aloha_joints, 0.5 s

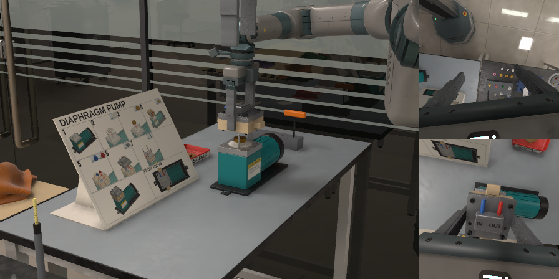R joints 79 50 -84 121 -98 91 87, 512 -241 193, 0 0 -100, -29 -96 0, 96. L joints 8 123 14 115 129 -95 28, 377 460 533, 0 0 -100, 0 100 0, 128. Torso joints 789. Base. Camera 198 1347 640, 24 -93 -30, -97 -25 0
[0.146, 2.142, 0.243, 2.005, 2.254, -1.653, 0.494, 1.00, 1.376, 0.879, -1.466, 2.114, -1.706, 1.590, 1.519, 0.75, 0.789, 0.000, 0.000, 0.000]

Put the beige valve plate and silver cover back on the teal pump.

[0.147, 2.141, 0.242, 2.007, 2.253, -1.654, 0.495, 1.00, 1.350, 0.876, -1.476, 2.109, -1.735, 1.572, 1.517, 0.67, 0.789, 0.000, 0.000, 0.000]
